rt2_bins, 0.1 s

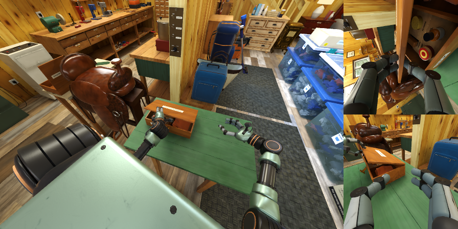R 621 8 196, 33 91 -26, 94 -34 -1, 46, tips 0 -32 145, 12 30 146, -12 31 147. L 486 404 173, 66 60 -45, -49 -12 -87, 7, tips 0 13 145, 12 -12 146, -12 -12 146. Base. Camera 117 44 756, 53 36 -77, 57 -82 0

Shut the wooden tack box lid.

0 128 128 128 128 128 128 161 128 128 128 128 128 128 128 128 128 124 127 119 130 122 128 241 128 128 128 128 127 128 128 128 128 128 128 128
